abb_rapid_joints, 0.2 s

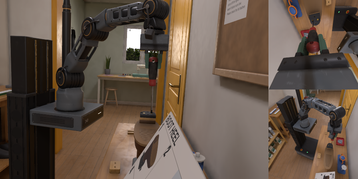R joints 30 35 53 0 91 50, 531 -274 369, 2 -1 -100, -98 -17 -2, 31. Torso joints 505. Base. Camera 637 -1035 390, -21 97 -14, 97 22 5
MoveAbsJ [30.3,34.6,53.0,0.1,91.4,49.7], vmax, fine, tool0;
g_MoveTo 31.1;
Set_torso [505.4];
Set_base [0.0,0.0,0.0];

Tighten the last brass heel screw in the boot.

MoveAbsJ [30.1,34.9,52.9,-0.2,91.8,52.6], vmax, fine, tool0;
g_MoveTo 21.3;
Set_base [0.1,0.0,0.0];
